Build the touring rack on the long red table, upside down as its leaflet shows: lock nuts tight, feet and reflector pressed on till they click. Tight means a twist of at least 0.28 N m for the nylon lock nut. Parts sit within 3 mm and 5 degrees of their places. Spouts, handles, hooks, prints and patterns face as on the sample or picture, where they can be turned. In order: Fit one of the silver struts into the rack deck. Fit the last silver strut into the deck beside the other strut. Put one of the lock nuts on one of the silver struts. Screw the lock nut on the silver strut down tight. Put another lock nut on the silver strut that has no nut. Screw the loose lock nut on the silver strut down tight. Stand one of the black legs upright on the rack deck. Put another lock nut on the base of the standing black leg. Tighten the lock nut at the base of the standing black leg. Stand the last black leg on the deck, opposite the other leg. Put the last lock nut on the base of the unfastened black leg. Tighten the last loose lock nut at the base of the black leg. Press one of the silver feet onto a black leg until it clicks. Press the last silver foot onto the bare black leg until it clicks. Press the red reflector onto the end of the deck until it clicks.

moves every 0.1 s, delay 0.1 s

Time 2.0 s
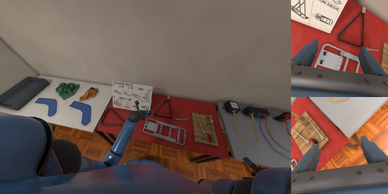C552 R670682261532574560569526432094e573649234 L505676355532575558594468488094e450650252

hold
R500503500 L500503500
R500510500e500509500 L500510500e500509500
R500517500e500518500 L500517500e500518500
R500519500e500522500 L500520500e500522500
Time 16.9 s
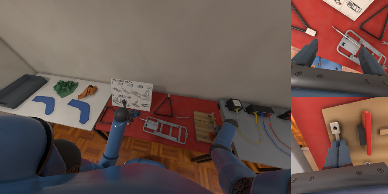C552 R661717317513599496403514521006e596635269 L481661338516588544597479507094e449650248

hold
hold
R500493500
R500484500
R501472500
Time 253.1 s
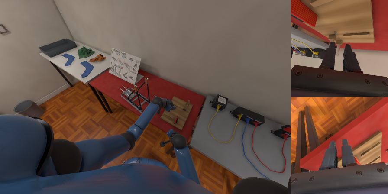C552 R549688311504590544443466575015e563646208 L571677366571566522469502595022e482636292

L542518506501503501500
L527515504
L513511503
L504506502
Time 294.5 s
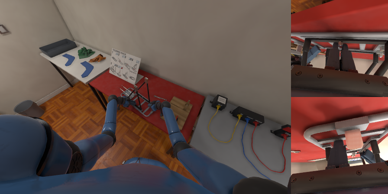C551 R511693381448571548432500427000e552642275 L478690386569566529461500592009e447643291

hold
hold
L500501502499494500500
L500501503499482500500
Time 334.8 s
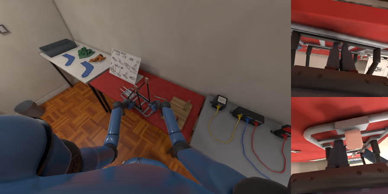C551 R511693381449571548432500427000e552642275 L477690387549567555425501566009e450648275

hold
L501501501500502500510
L501501501500501500506
hold
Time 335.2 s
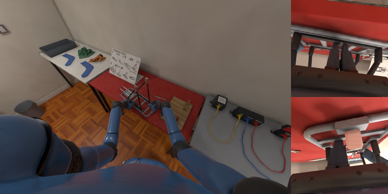C551 R511693381449571548432500427000e552642275 L477690387550567555426501567009e450648275

hold
L500501501500501500500
hold
hold
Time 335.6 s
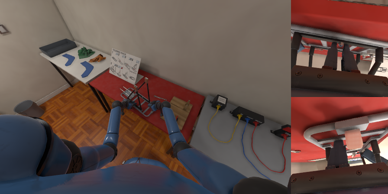C551 R511693381449571548432500427000e552642275 L477690387550567555426500567015e450648275

hold
hold
L500501501500497500500
L499501501500494500500
L499501501500493500500
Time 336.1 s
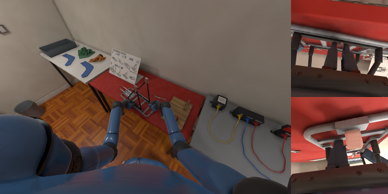C551 R511693381449571548432500427000e552642275 L477690387548567557423500564015e450649274

L500500502500494500485
hold
L500501501500499500500
hold
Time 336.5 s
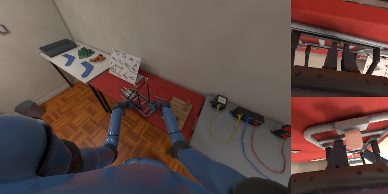C551 R511693381449571548432500427000e552642275 L477690387544567559420500560015e451649273

hold
hold
L500501500500502500500
L501501500500509500500
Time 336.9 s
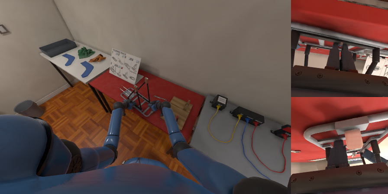C551 R511693381449571548432500427000e552642275 L477690387544567560420500560009e451649273

L501501500500516500500
L501502500499519501500
L501502500500518501500
L501502500500511500500
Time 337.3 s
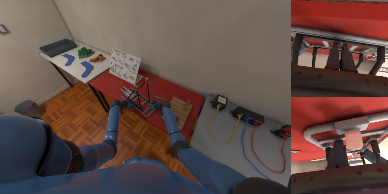C551 R511693381449571548432500427000e552642275 L477690387556567549434500575010e450648278

hold
hold
L501502501500501501510
L501502501500501501506
hold
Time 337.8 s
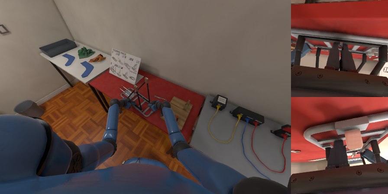C551 R511693382449571548432500427000e552642275 L477690387559567546439500579009e449647281

hold
hold
hold
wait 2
R500496499 L496499498
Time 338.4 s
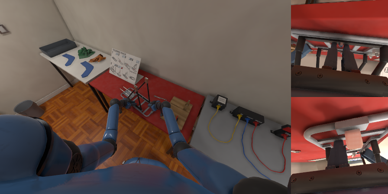C551 R511693381449571548432500427000e552642275 L478690387559567545439500580015e449647281

R502485500500500500500 L491497495
R510474504500500500500 L486494490
R522472504499499498524 L484492486
R539473506499499496500 L486493487
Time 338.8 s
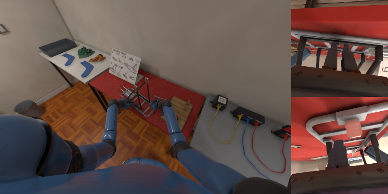C552 R513687381449572547432500427000e553642273 L474689383559567545439500579015e448647277

R554477506498498495500 L490496492
R561481506497498494500 L495498497
R562484505496498494500 L499500499
R563487503496497494500
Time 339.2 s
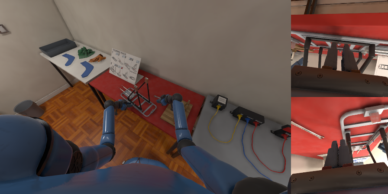C552 R534676384453576544434503425013e559640278 L469687380559567545439500580015e448648275

R564489503496497495500
R564491502496497495500
R564492502496497496500 L500500500
R564494501496497497500
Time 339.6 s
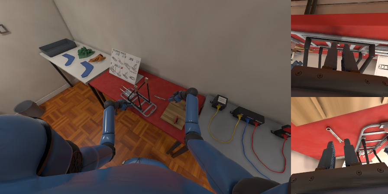C552 R562672385457582538437503422024e569635286 L469687380559567545439500580015e448648274

R563494499497497497500
R559494496497497498500
R553494494497498498500
R538495495498498499500
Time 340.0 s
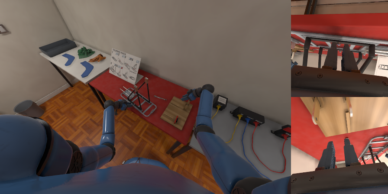C552 R592669384458586531442500419024e585624294 L469687380559567545439500580015e447648274

R523497496
R510498498
R502499499499500499500
R499500500
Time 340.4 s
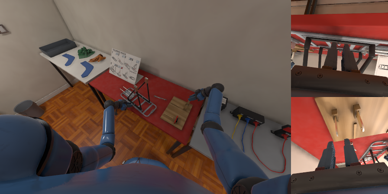C552 R601667382458586529443500418024e588621295 L469687380559567545439500580015e447648275

hold
hold
hold
L500499499
L499498499
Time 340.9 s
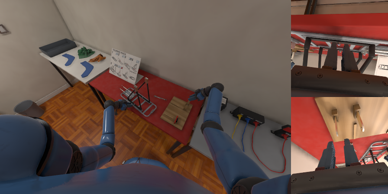C552 R601667382459587528443500418024e588621295 L469687380559567545439500580015e447648274

hold
hold
hold
R500504500
R501509500
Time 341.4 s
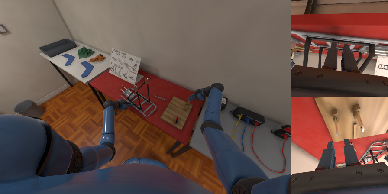C552 R601667382459587528443500418024e588621295 L469687380559567545439500580015e448648274

R501515500
R501519500
R500520500501500500500
R500517500
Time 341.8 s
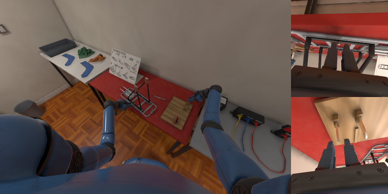C552 R601675382459587528443500418024e588621295 L469687380559567545439500580015e448648274

R500513499
R500508500500500500476
hold
R500500500
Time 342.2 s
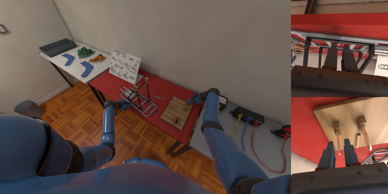C552 R601680382459586529443500418024e589621295 L469687380559567545439500580015e448648274

hold
hold
hold
hold
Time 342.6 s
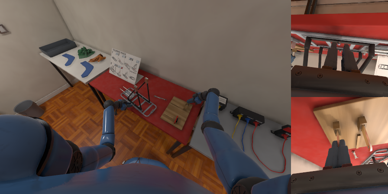C552 R602680382459586529443500418003e589621295 L469687380559567545439500580015e448648274

hold
R500494500 L496500500500500503500
R500488499 L490500500500500507500
R500481499 L480498500500500514500
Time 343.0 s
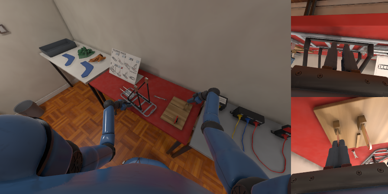C552 R601678382459586529443500418003e588621295 L467687380555570545440497580015e447648274

R500475500 L470497500499500520500
R500470500 L464494499499499522500
R500469500 L463492499499498521500
R500475500 L471492499499498516500
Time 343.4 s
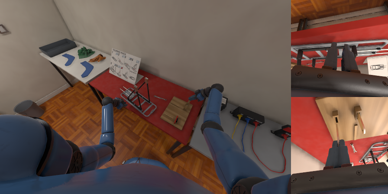C552 R602667382459587529443500418003e588621295 L454685380534583545442481579015e447648275

R500483500 L482494500500498510500
R500492500 L491497500500499505500
R500497500
hold
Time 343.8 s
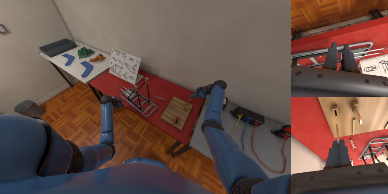C552 R602661382459586529443500418003e589620295 L447683380522586545443474578015e447648276

hold
R500497500 L500498500
R500492500e500493499 L500492500e500492500
R500484500e500484499 L500484500e500484500
R500478499e500480499 L500478500e500479500
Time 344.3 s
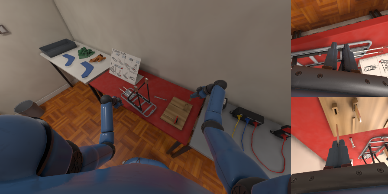C552 R602661382459586529443500418003e589621295 L447683380522586545443474578015e447649276

R499473499e500479500 L500474499e500479501
R500476499e500480500 L500476499e500479500
R500479500e500480500 L500479500e500480500
R500481500e500481500 L500481500e500480500
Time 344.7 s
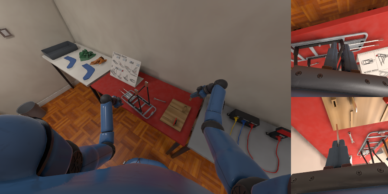C552 R602659382459586529443500418003e589621296 L448681380522586545443474578015e447649276

R500481500e500480500 L500481500e500480500
R500480500e500480500 L500480500e500479500
R500480500e500480500 L500480499e500480500
R500485500e500481499 L500485499e500481499
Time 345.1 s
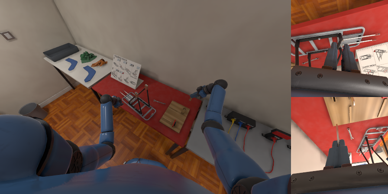C552 R602659382459586529443500418003e589620295 L448681380522586545443474578015e447648276

R500493500e500489499 Le500488499
Re500497499 L500499500
hold
R500499500
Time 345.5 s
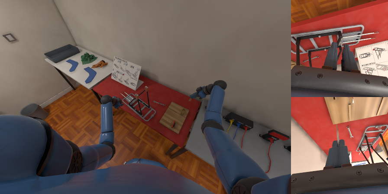C552 R602661382459586529443500418003e589620295 L448683380522587545443474578015e447648276

hold
R499499499
R494497502
R488494505
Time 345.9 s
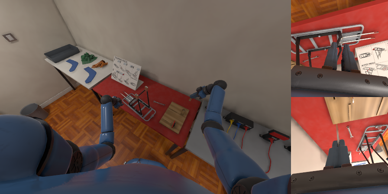C552 R601661382459586529443500418003e589621295 L448683380522586545443474578015e447648276

R476489510499501499500
R464485514
R454481516499502498500
R449478515499502498500
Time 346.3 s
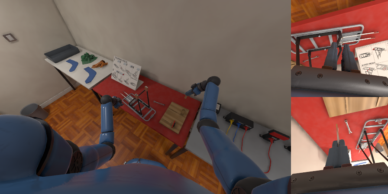C552 R589656387460587528442500419003e584620298 L447683380522587545443474578015e447648276

R446477513499502499500
R446478511500502500500
R446479509500502500500
R445479507500502500500
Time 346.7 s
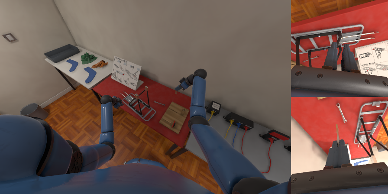C552 R563645394463588529439500421003e570620303 L448683380522586545443474578015e447648276

R444478505500503500500
R444479503501503500500
R443480501501502501500
R444480499501502501500
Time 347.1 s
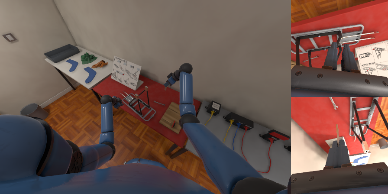C552 R541637395464588531436501423003e561619304 L448683380522587545443474578015e447648276

R444481498501503502500
R444483499501503502500
R447487502501502502500
R453493506501501502500
